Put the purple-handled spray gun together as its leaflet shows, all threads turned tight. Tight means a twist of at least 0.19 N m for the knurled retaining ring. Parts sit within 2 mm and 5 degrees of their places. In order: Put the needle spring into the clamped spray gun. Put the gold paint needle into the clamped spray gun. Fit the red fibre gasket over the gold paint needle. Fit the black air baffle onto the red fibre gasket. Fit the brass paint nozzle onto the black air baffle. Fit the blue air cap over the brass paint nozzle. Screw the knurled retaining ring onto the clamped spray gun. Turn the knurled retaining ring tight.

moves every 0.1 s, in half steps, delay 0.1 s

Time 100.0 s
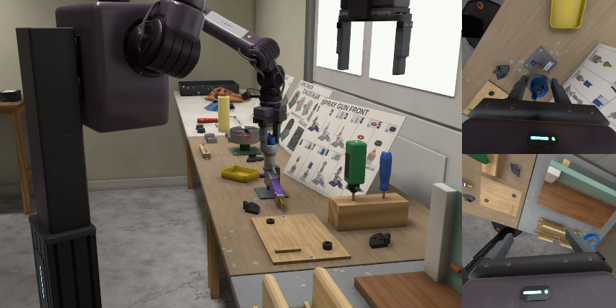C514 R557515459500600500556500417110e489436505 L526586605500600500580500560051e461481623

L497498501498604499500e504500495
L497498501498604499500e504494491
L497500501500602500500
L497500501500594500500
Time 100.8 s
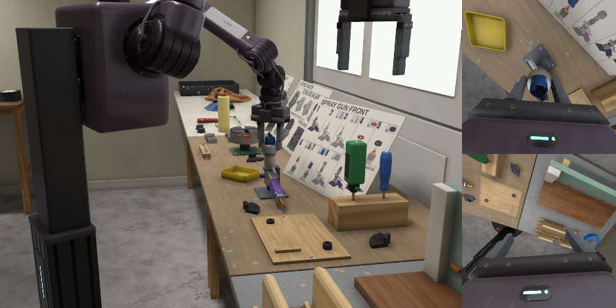C514 R557515459500600500556500417110e489436505 L526586605500600500581500442051e461475619

hold
L496498500500498500510
L496498500500498500509
hold
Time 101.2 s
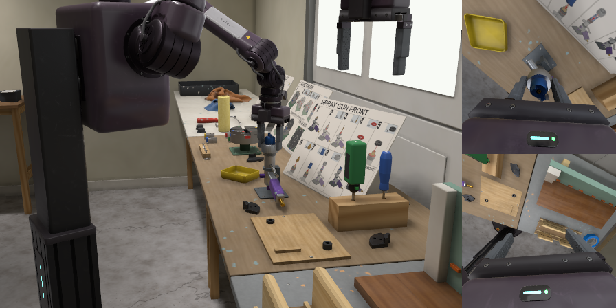C514 R557515459500600500556500417110e489436505 L526586605500600500581500442051e461475619

hold
hold
hold
L498500499500496500500
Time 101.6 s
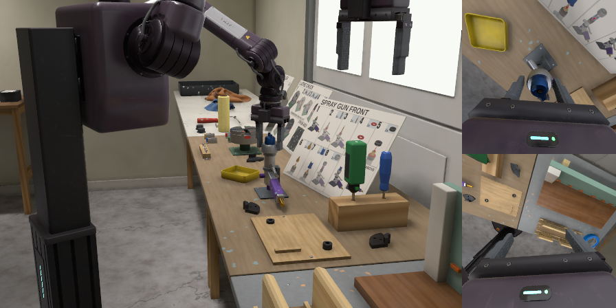C514 R556515459500600500556500417110e489436505 L526586605500600500582500442060e461475619

L498500499500468500500
L497498501501436498500
L497498503501412498500
L496500500500400500500
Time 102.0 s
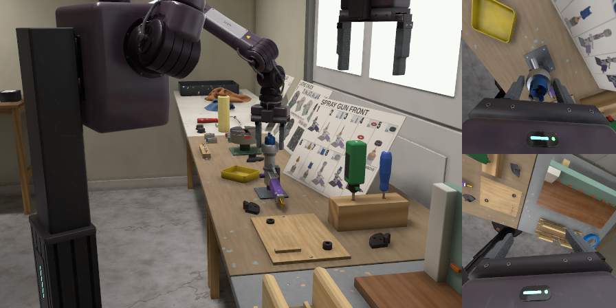C514 R557515459500600500556500417110e489436504 L526586605500600500598500482060e461479622

L496500500500398500500
L497498501500396500500
L498498499500396500500
L496500500500396500500
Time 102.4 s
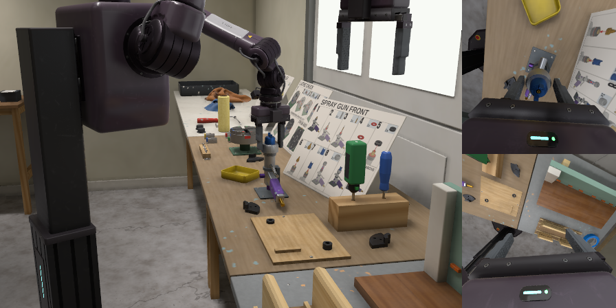C514 R557515459500600500556500417110e489436504 L526586605500600500587500549060e460483625

L496500500500396500500
L496498500500396500500
L497498501501396498500
L497498501501396498500e504518501
